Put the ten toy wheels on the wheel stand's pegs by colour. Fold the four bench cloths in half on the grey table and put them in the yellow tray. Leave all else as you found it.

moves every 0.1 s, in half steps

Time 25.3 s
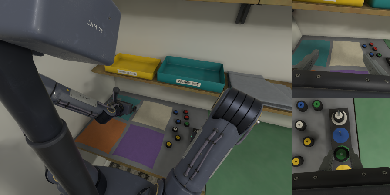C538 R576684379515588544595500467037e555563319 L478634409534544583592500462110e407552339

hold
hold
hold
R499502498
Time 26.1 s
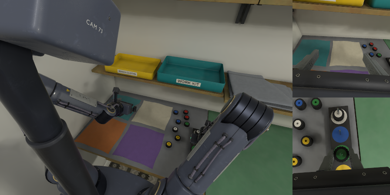C538 R576686379515588544595500467037e561565316 L478634409534544583592500462110e407552339

R499510498
R499510498
R499510498
R498510501
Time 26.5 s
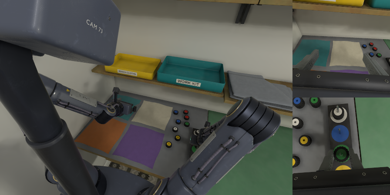C538 R576689379515588544595500467037e565568316 L478634409534544583592500462110e407552339

R497510499
R499510498
R499510498
R499508498
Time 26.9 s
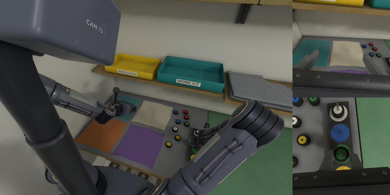C538 R576691379515588544595500467037e569571315 L478634409534544583592500462110e407552339

R499510498
R497510499
R497510499
R499510498
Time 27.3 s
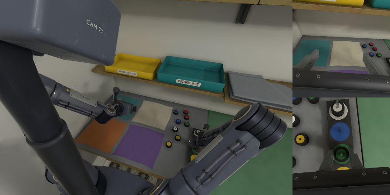C538 R576694379515588544595500467037e572573316 L478634409534544583592500462110e407552339

R499510498
R500510500
R500508500
R499506498
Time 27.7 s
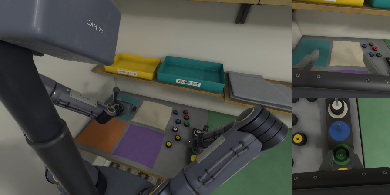C538 R576696379515588544595500467037e574576316 L478634409534544583592500462110e407552339

R497504499
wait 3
R499498498500500500517
hold
hold
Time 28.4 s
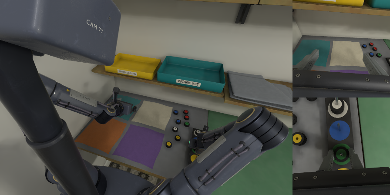C538 R576696379515588544595500467037e575576316 L478634409534544583592500462110e407552339

hold
hold
hold
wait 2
R499488498
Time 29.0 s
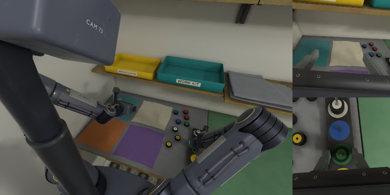C538 R576696379515588544595500467054e575576316 L478634409534544583592500462110e407552339

R499474498
R497458499
R491444499
R468446507
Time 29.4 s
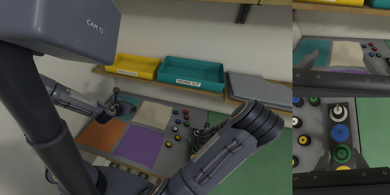C538 R576689379515588544595500467054e566568315 L478634409534544583592500462110e407552339

R443458513
R426480516
R421496518
R417504520
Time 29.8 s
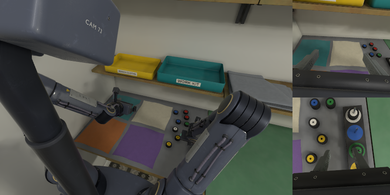C538 R561683383516588544594500467054e558564317 L478634409534544583592500462110e407552339

R414504518502498499500
R414504518
R414508518e478512546
R431528516501500502500e483524559
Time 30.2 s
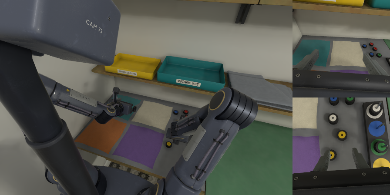C538 R543685387516588545595500468054e555566326 L478634409534544583592500462110e407552339

R447548513e498542568
R471560508
R489562500
R499546498
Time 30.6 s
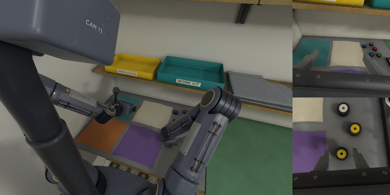C538 R536697389515588545595500468054e557577339 L478634409534544583592500462110e407552339

R499530498
R499514498
hold
hold
R499500498500500500474
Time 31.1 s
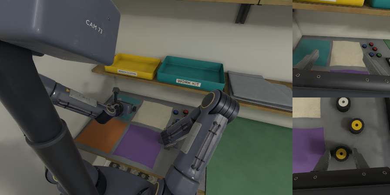C538 R536701389515588545595500468054e559581342 L478634409534544583592500462110e407552339

hold
hold
hold
hold
hold
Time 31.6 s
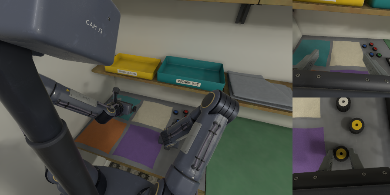C538 R536701389515588545595500468037e559581342 L478634409534544583592500462110e407552339

hold
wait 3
R500486500
R500472500
R499454498
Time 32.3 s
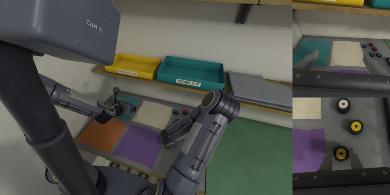C538 R536698389515588545595500468037e558578340 L478634409534544583592500462110e407552339

R502440495
R514430488
R529432477e481440423
R549452462
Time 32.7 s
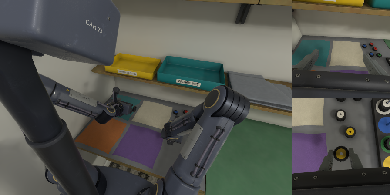C538 R539685387515588545595500468037e554566327 L478634409534544583592500462110e407552339

R564478451
R575494445
R575498445
R573498446
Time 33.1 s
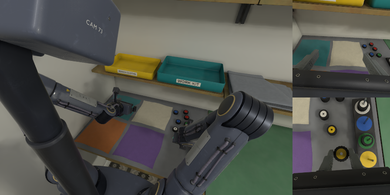C538 R554682376515588545595501468037e558562312 L478634409534544583592500462110e407552339

R571498446
R565500449
R554502458
R538508471
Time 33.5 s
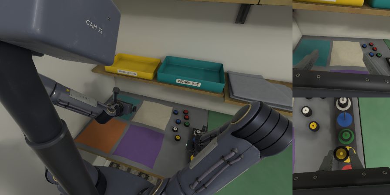C538 R568682366515588545595501468037e561561302 L478634409534544583592500462110e407552339

R520512485
R506508493
hold
hold
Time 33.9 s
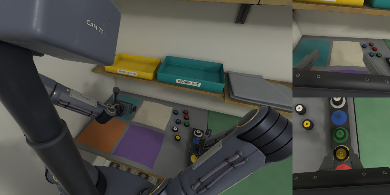C538 R571684364515588545595500468037e564563301 L478634409534544583592500462110e407552339

hold
hold
R499502498
R497506499
R497508499
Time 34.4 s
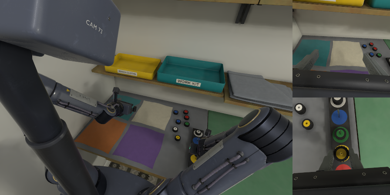C538 R571685364515588545595500468037e565564301 L478634409534544583592500462110e407552339

R497508499
R497510499
R499510498
R499510498
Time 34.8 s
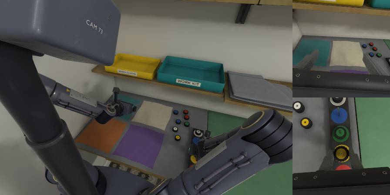C538 R571687364515588545595500468037e568566302 L478634409534544583592500462110e407552339

R499510498
R497510499
R500510500
R499510498
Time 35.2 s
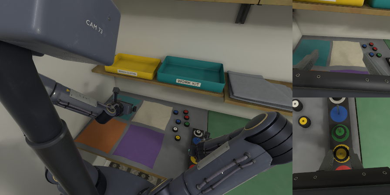C538 R571690364515588545595500468037e571568303 L478634409534544583592500462110e407552339

R499510498
R499510498
R500510500
R497510499e508510510
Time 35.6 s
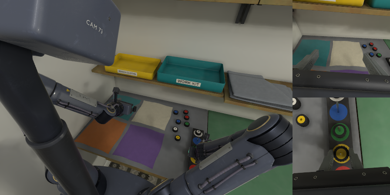C538 R571692364515588545595501468037e574571303 L478634409534544583592500462110e407552339

R497510499
R497510499
R499510498
R499510498
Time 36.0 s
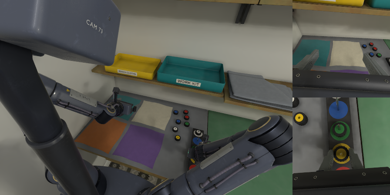C538 R571695364515588545595500468037e576573305 L478634409534544583592500462110e407552339

R500510500
R500508500
R499506498
hold
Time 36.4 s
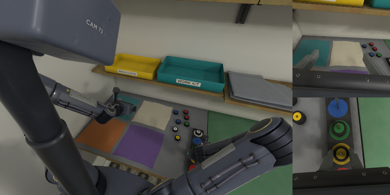C538 R571697364515588545595500468037e578575305 L478634409534544583592500462110e407552339

hold
hold
R497500499500500500517
hold
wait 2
